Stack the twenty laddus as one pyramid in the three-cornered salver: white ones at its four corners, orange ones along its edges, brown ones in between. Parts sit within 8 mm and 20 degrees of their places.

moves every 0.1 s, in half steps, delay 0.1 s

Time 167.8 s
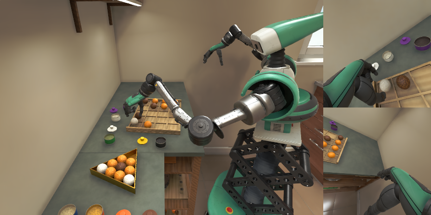C528 R584573542500600499417501555096t515488623i521606624m504606625r487607622l472604602e673559566 L461617449497600500600503508033t515486624i515420626m506457575r490460566l478461560e534598384

hold
hold
L500502500t500498500i500501500
L500522500t500494500i500505500
L500544500
L500542500t500495500i500505500
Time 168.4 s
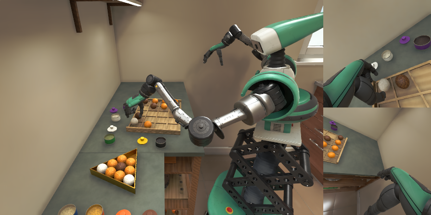C528 R584573542500600499417501555096t515488623i521606624m504606625r487607622l472604602e673559566 L461619449496600500600504508030t515484624i515422626m506457575r490460566l478461560e534599384

L500524500t500496500i500505500
L500508500t500496500i500505500
Lt500496500i500506500
Lt500498499i500503499m500500499
Lt500496499i500504499m500500497r500499498l501500498
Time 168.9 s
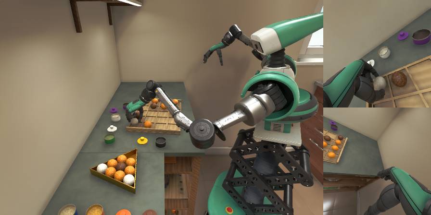C528 R584573542500600499417501555096t515488623i521606624m504606625r487607622l472604602e673559566 L461625449496600500600504508022t515479625i515428626m506457574r490460566l478461560e536601383

Lt500494499i500506499r500500497
Lm500500497r500500497l501500497
Lm500500497r500500497
hold
Li501505499r500499498l500499499
hold
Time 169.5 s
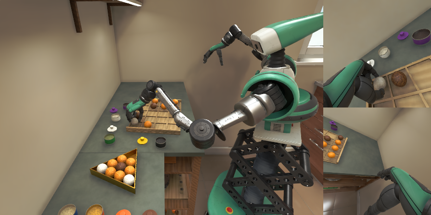C528 R584573542500600499417501555096t515488623i521606624m504606625r487607622l472604602e673559566 L461626449497600500600503508020t515478624i515429625m506457569r490460562l479461556e536601383

hold
hold
hold
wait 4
L500490498
L500480498
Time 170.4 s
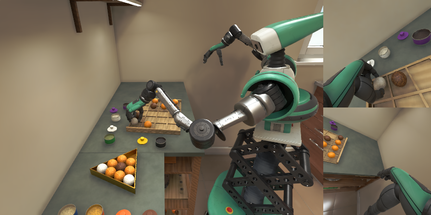C528 R584573542500600499417501555096t515488623i521606624m504606625r487607622l472604602e673559566 L461626449497600500600503508019t515477624i515430625m506457569r490459561l479460556e536601383

L500468500
L502462500
L502456500
L500454498
L501462496
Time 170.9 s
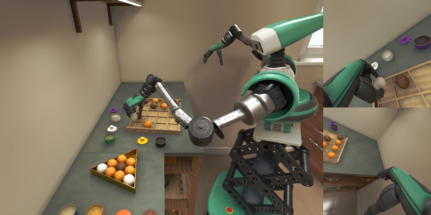C528 R584573542500600499417501555096t515488623i521606624m504606625r487607622l472604602e673559566 L461617449496600500600504508019t515477624i515430625m506457569r490459561l479460556e534599384

L502470486
L505478460e504486466
L506482434e514484442
L506488410e524482421
L508492398
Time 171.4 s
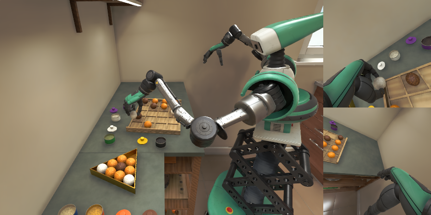C528 R583573543500600499417501555096t515488623i521606624m504606625r487607622l472604602e673559566 L462611440497600500600503508019t515477624i515430625m506457569r490459561l479460556e535595379

L509498390
L509498390500500500500
L509496390
L511496392
L511496392
